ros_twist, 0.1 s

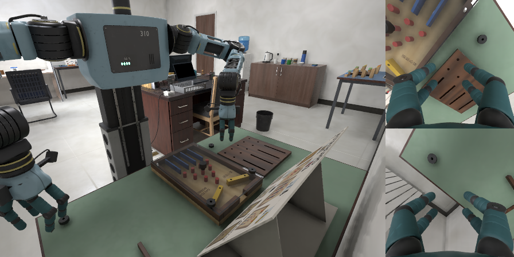R 324 -388 905, 1 1 -100, 74 68 1, 50, tips 18 -33 131, 19 33 131, -19 33 131, -19 -32 131. L 340 244 903, 1 1 -100, -66 75 0, 50, tips 19 33 131, 19 -33 131, -19 -33 131, -19 33 131. Base. Camera 783 -338 1256, -68 61 -41, 67 74 -2

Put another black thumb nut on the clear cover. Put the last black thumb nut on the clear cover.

right_twist: {linear: {x: -0.005, y: -0.007, z: 0.004}, angular: {x: -0.03, y: -0.02, z: 0.04}}
right_gripper: {position: 0.050}
right_thumb: {thumb_x: 0.000, thumb_y: 0.000, thumb_z: 0.000}
right_index: {index_x: 0.000, index_y: 0.000, index_z: 0.000}
right_middle: {middle_x: 0.000, middle_y: 0.000, middle_z: 0.000}
right_ring: {ring_x: 0.000, ring_y: 0.000, ring_z: 0.000}
left_twist: {linear: {x: -0.049, y: 0.022, z: 0.009}, angular: {x: 0.03, y: 0.00, z: 0.35}}
left_gripper: {position: 0.050}
left_thumb: {thumb_x: 0.000, thumb_y: 0.000, thumb_z: 0.000}
left_index: {index_x: 0.000, index_y: 0.000, index_z: 0.000}
left_middle: {middle_x: 0.000, middle_y: 0.000, middle_z: 0.000}
left_ring: {ring_x: 0.000, ring_y: 0.000, ring_z: 0.000}
cmd_vel: {linear: {x: 0.000, y: 0.000}, angular: {z: 0.00}}
